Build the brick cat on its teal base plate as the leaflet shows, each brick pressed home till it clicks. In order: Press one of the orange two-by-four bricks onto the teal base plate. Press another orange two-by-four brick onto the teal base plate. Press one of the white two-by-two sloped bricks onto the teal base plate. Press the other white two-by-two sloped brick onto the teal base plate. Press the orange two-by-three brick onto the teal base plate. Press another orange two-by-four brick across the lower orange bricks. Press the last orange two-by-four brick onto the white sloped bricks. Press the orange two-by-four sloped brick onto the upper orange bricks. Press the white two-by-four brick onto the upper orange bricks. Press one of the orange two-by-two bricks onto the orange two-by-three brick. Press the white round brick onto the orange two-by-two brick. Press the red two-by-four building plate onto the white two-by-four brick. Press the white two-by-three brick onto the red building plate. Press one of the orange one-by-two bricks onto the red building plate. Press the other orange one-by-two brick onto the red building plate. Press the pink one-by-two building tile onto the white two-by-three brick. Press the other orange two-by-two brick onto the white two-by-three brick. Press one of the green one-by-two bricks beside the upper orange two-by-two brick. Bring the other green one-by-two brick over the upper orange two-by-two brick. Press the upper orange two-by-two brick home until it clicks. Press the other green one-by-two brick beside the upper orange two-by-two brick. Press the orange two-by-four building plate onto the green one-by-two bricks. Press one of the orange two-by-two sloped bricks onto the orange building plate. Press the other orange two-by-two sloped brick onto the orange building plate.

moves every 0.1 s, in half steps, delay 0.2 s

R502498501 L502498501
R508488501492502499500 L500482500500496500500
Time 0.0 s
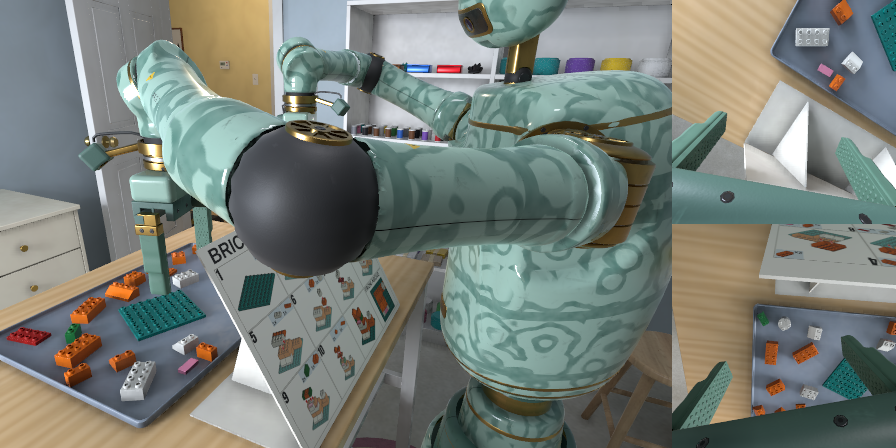C520 R479554459500600500487500401110e518502519 L449563368500600500512500599110e491522310

R520472504477506498500 L499456497500492500500
R531460510468508498500 L499428491500488500500
R536454512465510497500 L502408479500488500500
R535450509465510495500 L508416452500488500500
R536450507465510495500 L517442423500488500500
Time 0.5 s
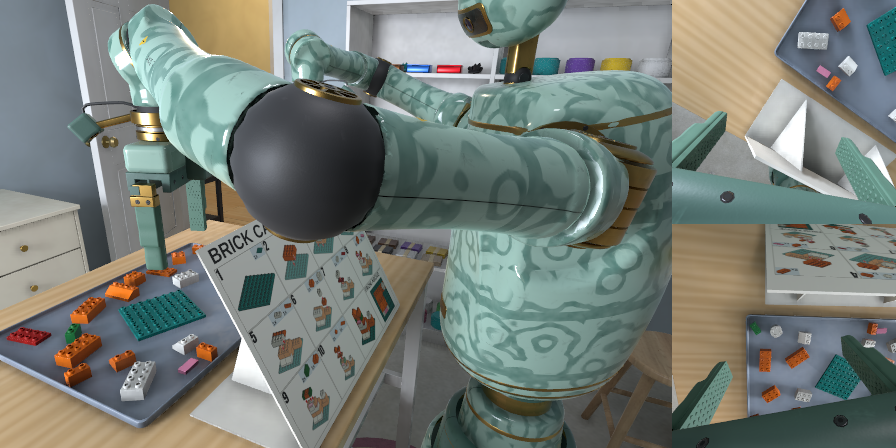C520 R483548460501599483483484403110e523505525 L449552367500600500506500600110e492517311

R534450507465508495500 L523472402500488500500
R535448509465508495500 L528490395498488499500
R534448511465510495500 L528498401498488499500
R534448511465510497500 L522500416499486497500
R534448511465508497500 L515500444499490497500
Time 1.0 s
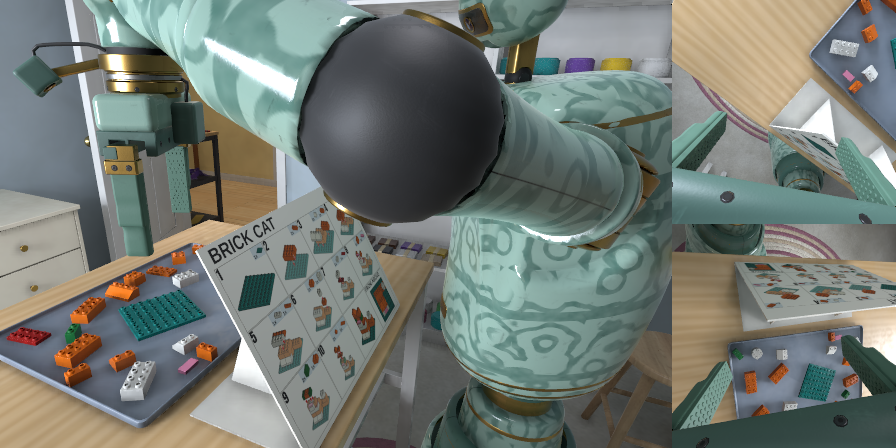C520 R492535462501588453474455415110e536511537 L453541345499600500495500600110e503509299

R534448511465508495500 L508500475e511510487
R532448510465510495500
R532448512465510495500
R524462509475506497500
R514482503487502499500
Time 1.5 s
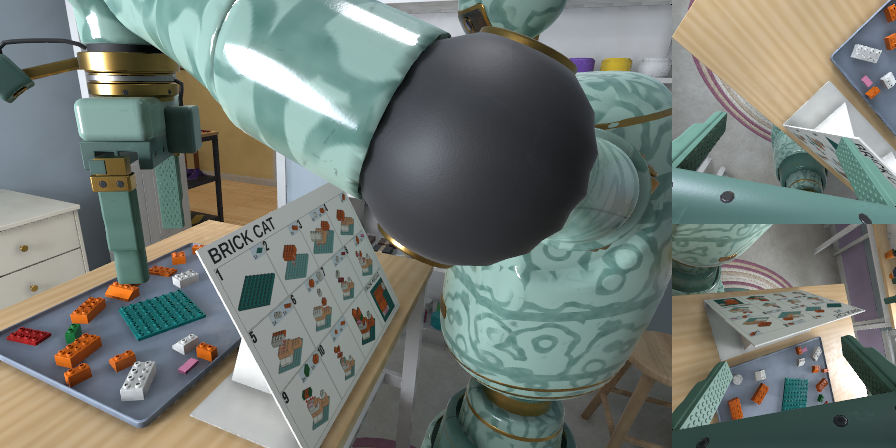C520 R501521465498569428466432436110e549517544 L456542335500600500489500599110e509512292

R503496499
hold
hold
R498508512506508496500
R490524532511520489500
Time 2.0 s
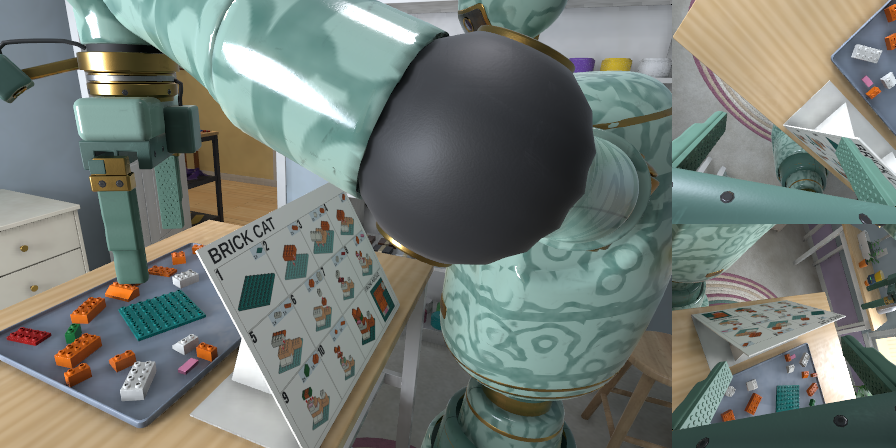C520 R503518466497563422464426443110e555519546 L456542335500600500489500599110e509511292

R484536547514528486500
R478540556517530485500
R479542560517532485500
R479544560517532485500
R479544560518532486500
